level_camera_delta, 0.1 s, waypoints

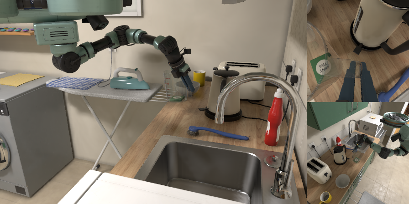R 164 379 1117, 45 86 24, 60 -8 -80, 9. Camera 1447, -1 37 93, 100 2 0

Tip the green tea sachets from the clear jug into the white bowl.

R506463532487499490491
